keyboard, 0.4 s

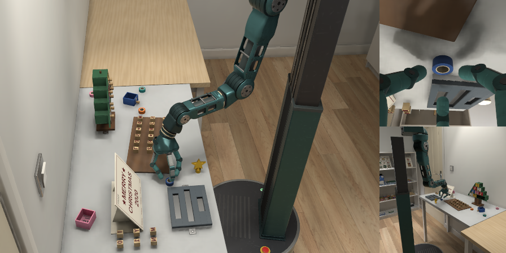R -28 1186 1117, 15 87 -48, 96 -25 -15, 50, tips 0 -34 153, 29 17 152, -29 17 152. Base. Camera 1228, 3 64 76, 100 -4 0

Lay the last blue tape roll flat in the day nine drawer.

> d3 f17 s10 x8 thumb 0 4 0 index -4 -2 -1 middle 4 -3 -1
